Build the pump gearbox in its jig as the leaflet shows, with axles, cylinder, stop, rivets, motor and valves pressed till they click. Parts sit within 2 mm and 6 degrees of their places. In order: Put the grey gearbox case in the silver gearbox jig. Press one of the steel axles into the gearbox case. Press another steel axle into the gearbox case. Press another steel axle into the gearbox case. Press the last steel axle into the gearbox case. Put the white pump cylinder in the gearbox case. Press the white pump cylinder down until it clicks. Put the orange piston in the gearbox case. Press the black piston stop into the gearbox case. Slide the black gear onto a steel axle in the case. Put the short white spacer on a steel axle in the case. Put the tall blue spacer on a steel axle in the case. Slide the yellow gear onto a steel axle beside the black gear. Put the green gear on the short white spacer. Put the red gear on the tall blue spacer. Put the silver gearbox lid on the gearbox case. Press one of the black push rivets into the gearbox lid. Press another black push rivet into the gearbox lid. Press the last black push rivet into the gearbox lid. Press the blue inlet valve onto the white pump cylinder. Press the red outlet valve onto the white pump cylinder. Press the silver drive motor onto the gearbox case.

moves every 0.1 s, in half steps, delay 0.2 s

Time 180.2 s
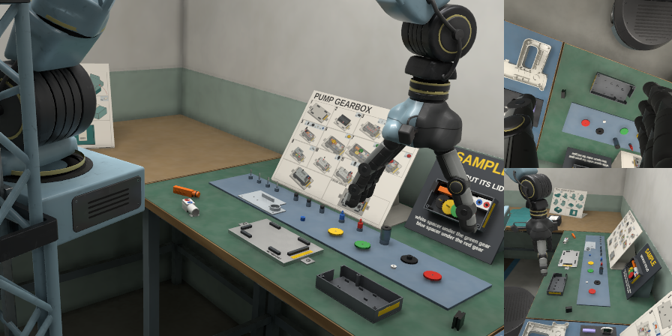C519 R572589465499600500418499557152t500408676i530590678m500590678r470590678e484448442

hold
Ri500503499r500503499
Ri500513494r500513494
Ri500520490r500520490
Ri500528483r500528483
Ri500522485r500522485
Ri500512491r500512491
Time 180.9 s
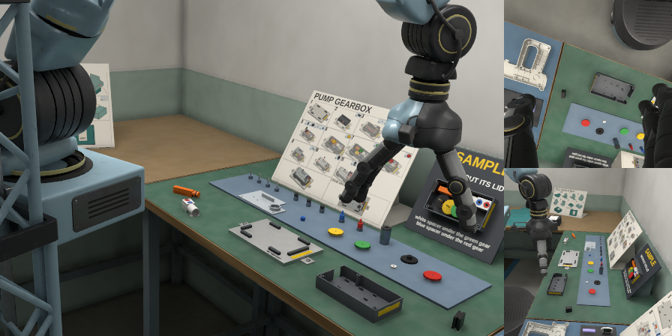C519 R572589465499600500418499557152t500408676i530605671m500590678r470605671e484448442

Ri500506494r500506494
hold
hold
R497504504500504500500t500504500m500497500
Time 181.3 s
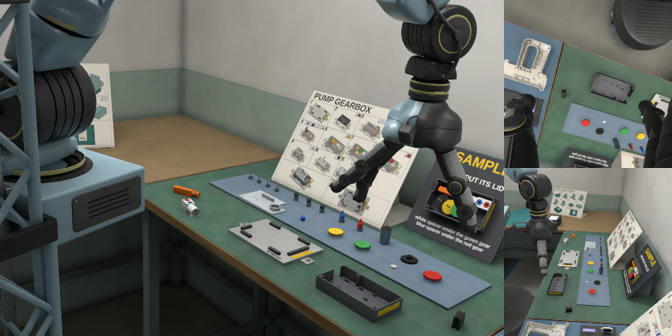C519 R572589465499600500418499557152t500407676i530622660m500590678r470622660e484448442

R495510512500510500500t500507500m500493500
R493518517500520500500t500510500m500490500
R492522520500530500500t500510500m500490500
R490522521500534500500t500510499m500490499
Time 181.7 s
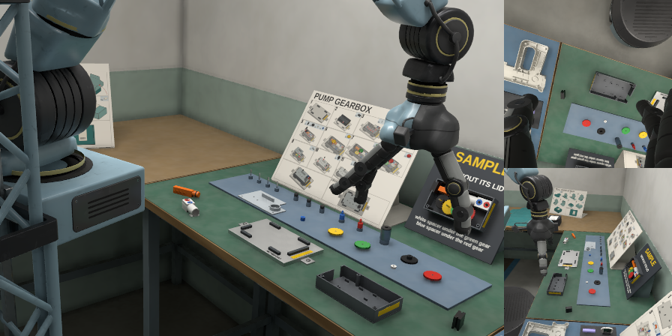C519 R571591466499600500421499562149t500413676i530619662m500585679r470619662e484448442

R488522521500536500500t500508499m500490499
R488522521500536500500t500507499m500489499
R491524522500536500500t500506500m500489500
R490524521500536500500t500507500m500489500
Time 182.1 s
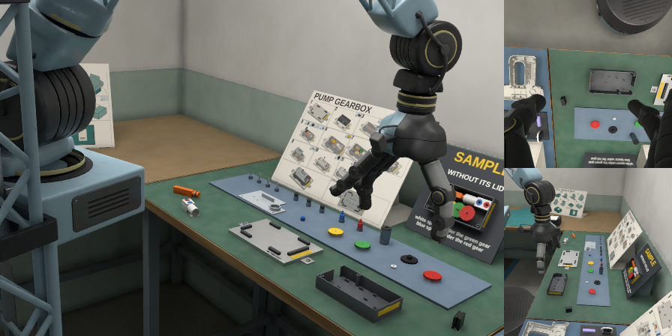C519 R569596471499600500440499580124t500424676i530619662m500571678r470619662e486448447

R490524521500534500500t500508500m500494500
R490522521499534498500t500508500m500494500
R493524521501536497500t500509500
R491524522502536499500t500509500
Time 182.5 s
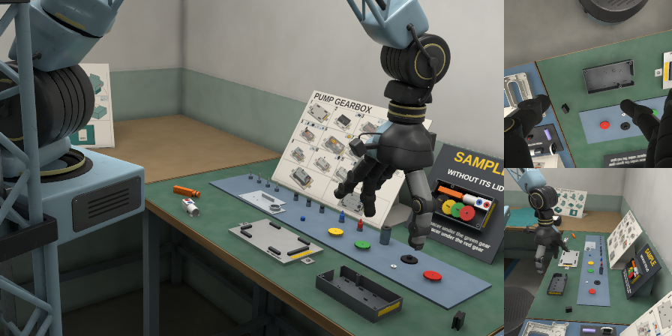C519 R567601475499600500464500593105t500431676i530619662m500560678r470619662e489449452

R489524519500534500500t500502500i500505496m500491500r500505496
R491524518500534500500t500512500i500502498m500475498r500502498
R492526520500536500500t500499500i500505495m500501500r500505495
R491526518500536500500t500502500
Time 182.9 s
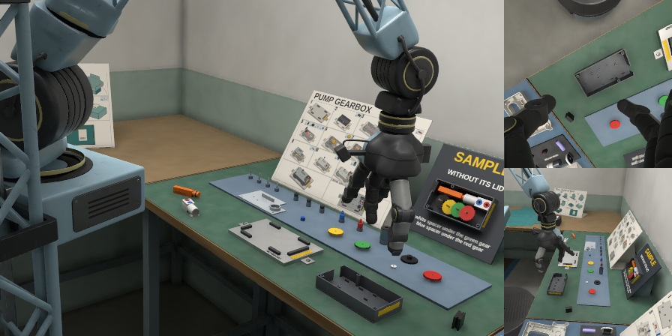C519 R565607480500600500493500600086t500439676i530620661m500549678r470620661e491450459

R491526518500536500500t500501500i500505496m500512501r500505496
R491526518500536500500t500501500m500506500
R493528517500534500500i500505496m500502500r500505496
R493528517500534500500t500499500i500504496r500504496
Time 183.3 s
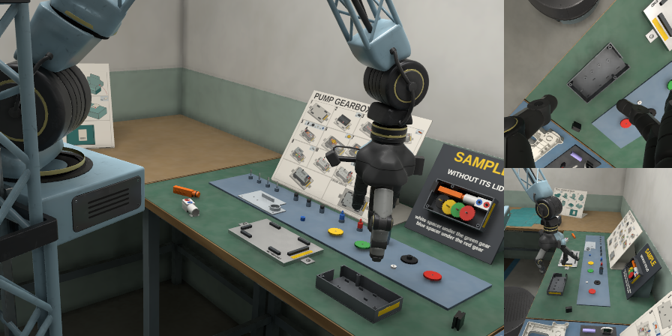C519 R563613484500600500521500598090t500442676i530621660m500555678r470621660e494452465

R492528515500536500500
R494530514500536500500
R496530513500536500500
R495530512501534497500
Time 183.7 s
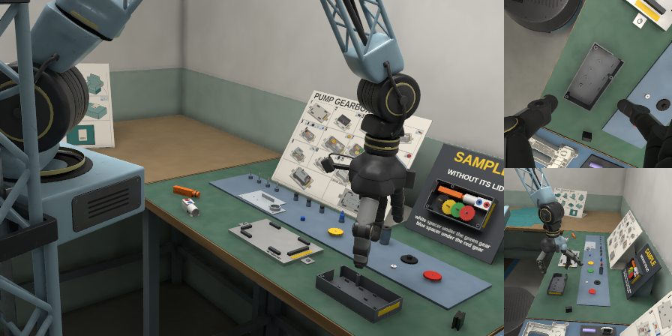C519 R562619487500600500544500590091t500441676i530624657m500556678r470624657e497454469

R496530509501534497500
R496530506500534500500
R496530506500534500500
R497528504500528500500
